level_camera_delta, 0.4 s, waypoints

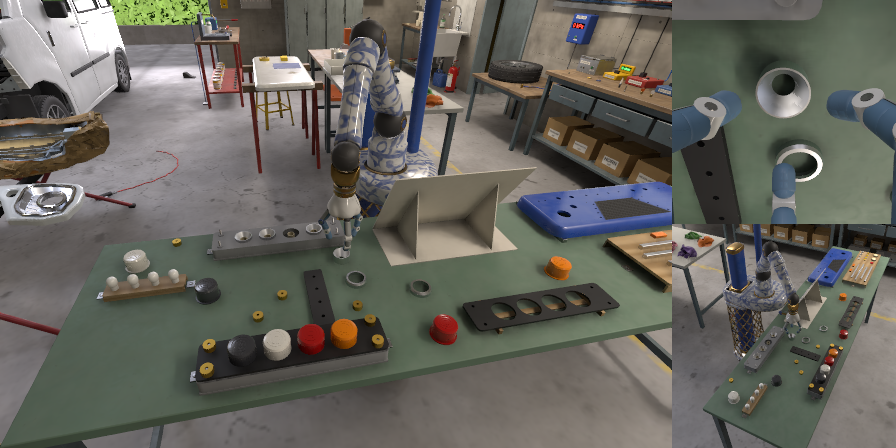R 28 617 829, -1 100 0, 95 1 -31, 64, tips 0 -40 146, 35 20 147, -34 20 146. Base. Camera 700, 1 57 82, 100 -1 0

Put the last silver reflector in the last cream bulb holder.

R499556502500500500501t500500500i500500500m499500500 B500500500
